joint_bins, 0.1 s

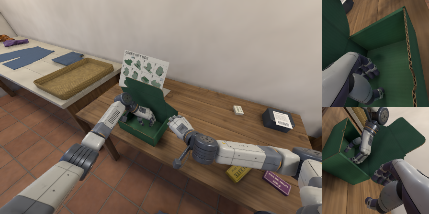R joints 37 52 -70 136 -8 -67 45, 474 -128 133, 53 -14 -83, 73 57 37, 42, tips 15 18 124, 21 75 126, 4 75 125, -13 76 121, -27 78 109. L joints 48 5 -35 54 64 -82 -77, 609 19 21, 5 -2 -100, 15 99 -1, 30, tips 15 -25 124, 21 -69 125, 4 -69 125, -13 -69 122, -27 -72 109. Torso joints 705. Base. Head -7 45. Camera 132 -9 640, 70 -9 -70, -12 -99 0

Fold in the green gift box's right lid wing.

128 128 128 128 128 128 128 109 128 128 128 128 128 128 128 128 128 128 128 128 128 128 128 128 128 128 127 128 128 127 79 128 128 128 128 128 128 128 128 128 128 128 128 128 128 128 128 128 128 128 128 128
